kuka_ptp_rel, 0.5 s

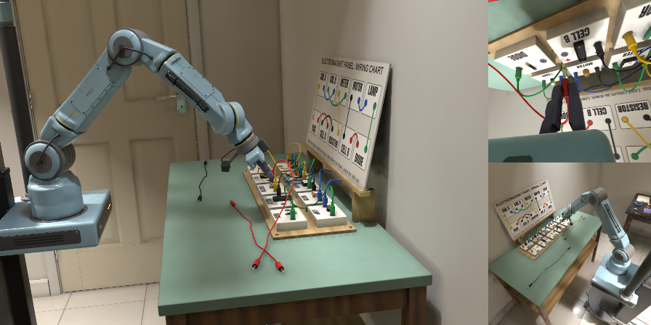R joints 12 38 -7 97 34 18 -49, 680 -165 925, 55 -6 -83, 11 99 1, 11. Torso joints 473. Base. Camera 468 -1476 1304, 11 96 -25, 99 -12 -6

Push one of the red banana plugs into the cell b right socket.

PTP_REL {A1 26.95, A2 6.20, A3 35.10, A4 3.88, A5 3.61, A6 -17.49, A7 -17.14}
GRIP(0.0)
